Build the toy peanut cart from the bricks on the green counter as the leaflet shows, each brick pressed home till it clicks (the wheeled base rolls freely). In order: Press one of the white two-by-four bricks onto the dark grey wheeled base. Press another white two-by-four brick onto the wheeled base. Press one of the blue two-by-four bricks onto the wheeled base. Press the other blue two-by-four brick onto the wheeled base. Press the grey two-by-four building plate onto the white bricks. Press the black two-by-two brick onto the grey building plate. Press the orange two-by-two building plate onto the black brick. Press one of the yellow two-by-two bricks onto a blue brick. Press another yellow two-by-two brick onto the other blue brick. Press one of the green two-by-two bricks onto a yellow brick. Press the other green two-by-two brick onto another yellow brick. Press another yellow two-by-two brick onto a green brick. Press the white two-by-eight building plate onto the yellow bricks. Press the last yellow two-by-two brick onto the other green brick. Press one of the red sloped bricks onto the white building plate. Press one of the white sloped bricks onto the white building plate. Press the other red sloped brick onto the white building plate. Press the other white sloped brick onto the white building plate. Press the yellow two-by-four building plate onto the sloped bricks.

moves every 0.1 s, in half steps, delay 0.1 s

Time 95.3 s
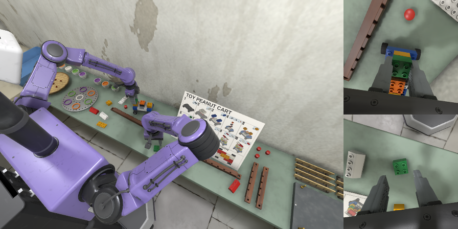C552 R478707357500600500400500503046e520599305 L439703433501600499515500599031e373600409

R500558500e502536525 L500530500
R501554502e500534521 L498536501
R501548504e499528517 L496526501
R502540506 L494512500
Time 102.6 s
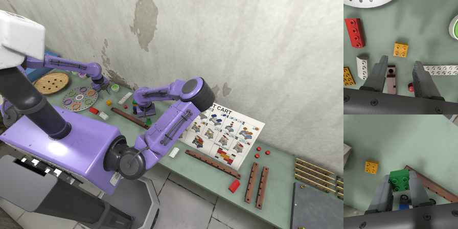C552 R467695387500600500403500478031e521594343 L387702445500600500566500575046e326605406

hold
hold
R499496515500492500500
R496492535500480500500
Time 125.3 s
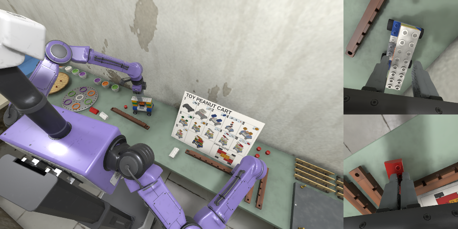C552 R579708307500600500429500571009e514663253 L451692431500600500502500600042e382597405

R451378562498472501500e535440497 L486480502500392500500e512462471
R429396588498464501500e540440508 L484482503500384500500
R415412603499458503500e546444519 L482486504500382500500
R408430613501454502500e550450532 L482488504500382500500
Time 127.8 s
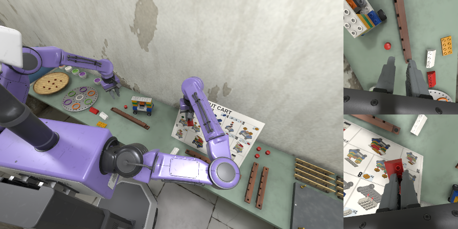C552 R520668374500600500401500490009e541631294 L410684425500600500423500436023e371580369

B474499558
B479499548
R502500499 L503500501 B485499537
B493500520
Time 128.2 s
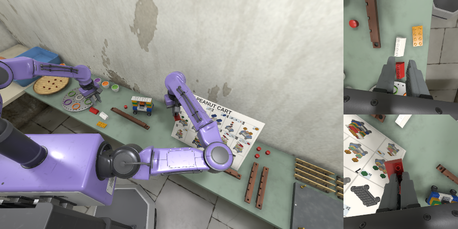C552 R503668381500600500404500472009e538631306 L386684412500600500436500424023e358580351

R505502503
R505502503 L506502504
hold
hold
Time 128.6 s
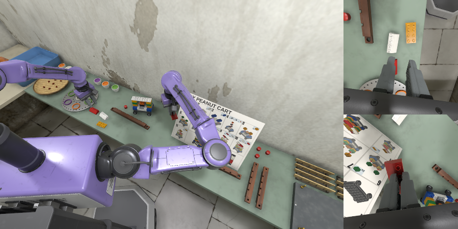C552 R501668382500600500405500470009e537631308 L383684410500600500438500422023e356580347

R497498497500502500500
hold
hold
hold
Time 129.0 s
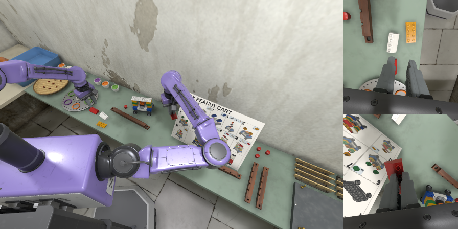C552 R500668382500600500405500470009e537631309 L383684410500600500438500421023e356580347

hold
hold
R487500511500496500500
R472504524500490500500
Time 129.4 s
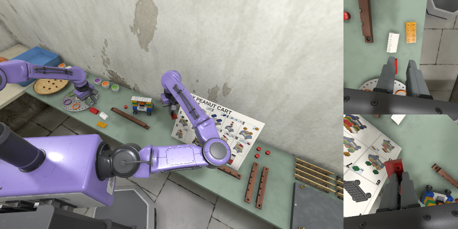C552 R500668383500600500405500470009e537631309 L383684410500600500438500421023e356580347

R444508549500478500500
R421512569500466500500
R403512585500454500500
R393514593503444501500
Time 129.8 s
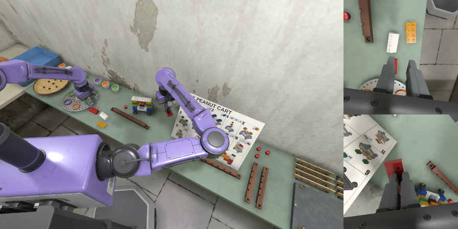C552 R493669390500600499409500459009e535625319 L383684410500600500438500421023e356580347

R391514593503436501500
R391514593503432501500e428470617
R393514593503432501500e420484612
R391516593503432501500e412496606
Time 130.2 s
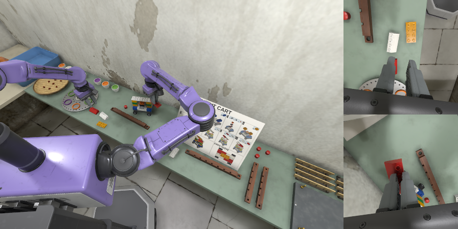C552 R474672406501600499429500429009e525615340 L383684410500600500438500421023e356580347

R392520595503434501500e402502601
R391526593503436501500e397514592
R398540589503444501500e396528582
R411554577503454501500
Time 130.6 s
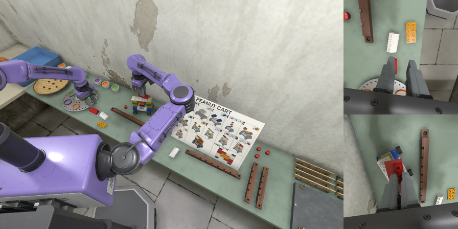C552 R455675423501600499463499407009e509615359 L383684410500600500438500421023e356580347

R441556552503470501500
R471550526503484501500
R492532509
hold
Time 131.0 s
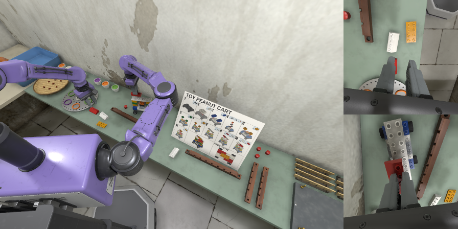C552 R443685434500600499484499401009e495621368 L382684410500600500438500421023e356580347

hold
hold
hold
R500504500 L507526515
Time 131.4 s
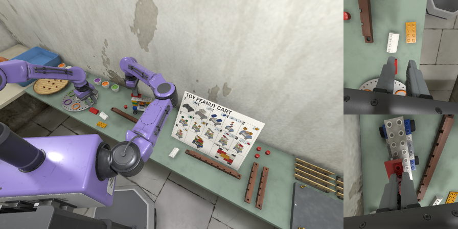C552 R443687434500600500485500401009e495622369 L383684410500600500438500421023e356580347

R501508502 L515552529e505548536
R501510502500498500500 L520576536e501566550
R501512504 L517582534
R501516502 L512586524
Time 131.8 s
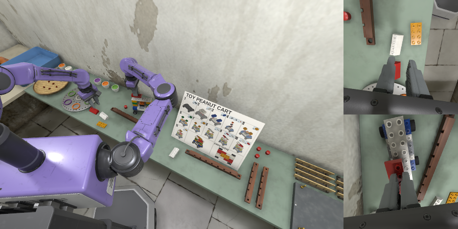C552 R443688434500600500485500401009e495622369 L385691414500600500438500421023e357587352

R499522498 L507586515e497566537
R501528497 L504588507e494564533
R501534497 L502588506
R502518499 L499574504
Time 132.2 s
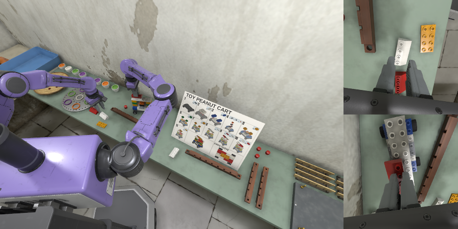C552 R443689434500600501485501401009e495623369 L386707417500600500438500421023e357599360

R502504499 L499556504
R503502497 L501532504
R501500497
hold
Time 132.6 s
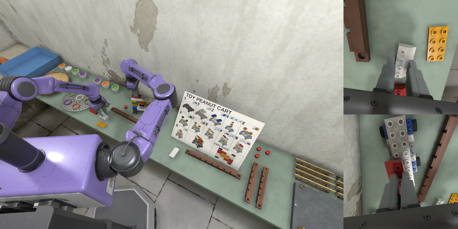C552 R443689435500600500486500401009e495623369 L386718417500600500438500421023e358606362

hold
hold
hold
hold
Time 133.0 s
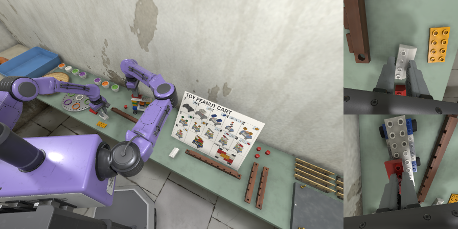C552 R443689434500600500486500401009e495623369 L386718417500600500438500421023e358606362

hold
hold
hold
R499500498499500498510 L500500500500500500477
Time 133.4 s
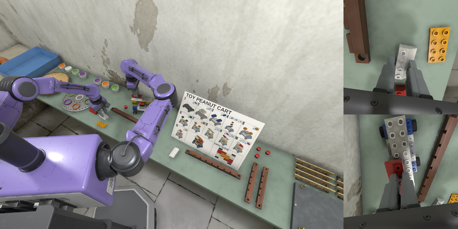C552 R443689434500600500486500401009e495623369 L386718417500600500438500421023e358606362

R499502498499500498508
R500500500
hold
R502492499500502500500 L500490500
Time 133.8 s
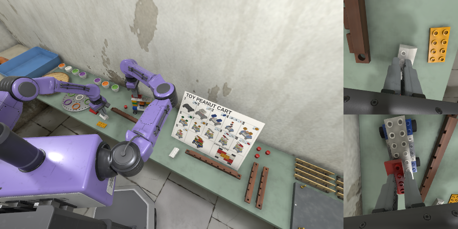C552 R443689434501600500486500401017e495623369 L387718417500600500438500421009e358606362

R501476496500504500500e507496496 L500472500
R497462476500516500500 L497440499500506500500
R491456440500536500500 L495404497500518500500
R485460406500558500506 L484384497500542500500
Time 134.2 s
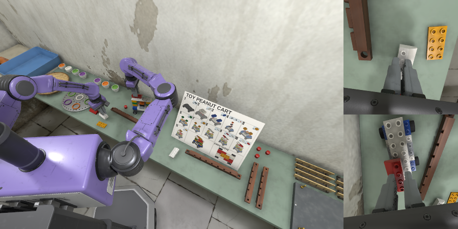C552 R443686433501600500482500402017e496622368 L386714418500600500438500422009e357603361

R484474383498574501500e555458461 L469382495500572500500
R483490375498586501500e550464461 L452396494498598501500
R481502376498592501500e545470463 L442412495498612501500
R481516380498594501500e534474468 L433426494498616501500
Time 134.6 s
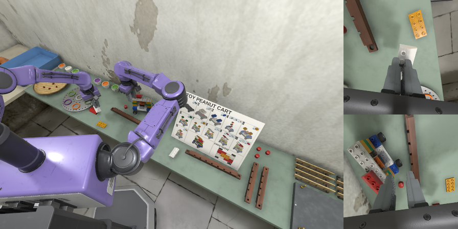C552 R441681415500600501445501417023e504614362 L382694417500600501413500450009e348590357

R482532384498594501500e529476472 L431432493500618500500
R485552394496588501500e518490484 L426436492500618500500
R489574413498580501500e507504496 L424440491500618500500
R491580440498562501500 L418440493501614502500
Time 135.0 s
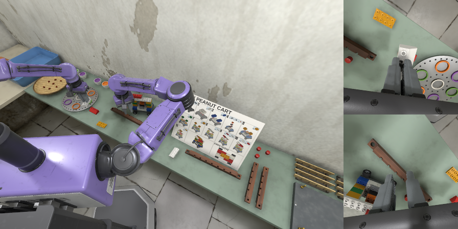C552 R437686395500600501408501460023e510610357 L370681416501600500402500520009e331586353

R494570468498542501500 L413442492501608502500e404510468
R498546486498524501500 L420448494499590503500
L435458493498564501500
R501508497 L458472494498538501500
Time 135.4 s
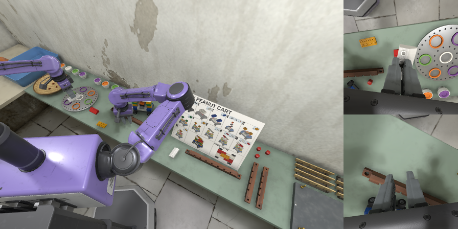C552 R436698387500600500401500489023e509612358 L355670415500600501436500576009e313587347

hold
L496496499501506502500
R501500502
hold
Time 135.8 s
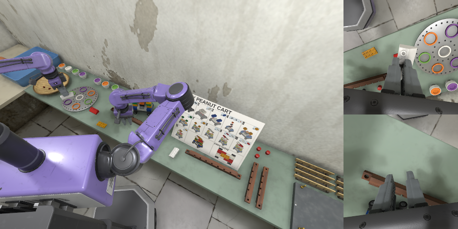C552 R436699387500600500400500491023e509613358 L350667414500600500449500586009e309587345

hold
B497500495
B490500482
B480501464
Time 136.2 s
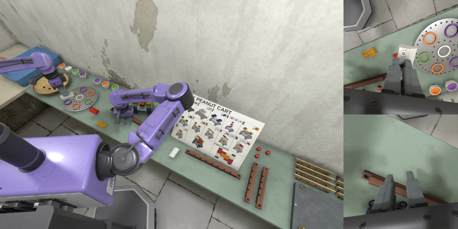C552 R436699387500600500400500491023e509613358 L350667414500600500450500586009e309587345

R504498494 L504496494 B471501448
L508494491 B466502440
R504498492 B465502440
B470501448
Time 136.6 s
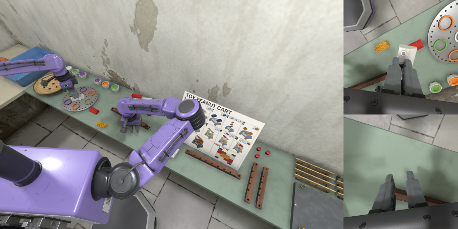C552 R451699370500600499400500505023e518613332 L369667409500600500462500592009e319587346

B478501464
B489500481
R496502508 L496504508 B500500489
L496504508 B510500483
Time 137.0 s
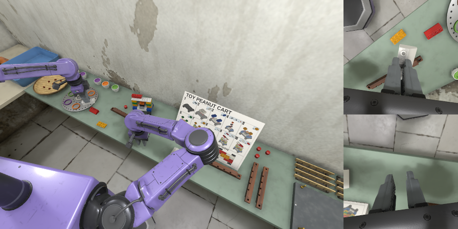C552 R461699353500600500401500516023e524613308 L385666401500600501473499596009e328587346

L500502506 B517500466
B524499450
R506502500 L508500499 B529498438
B532498431
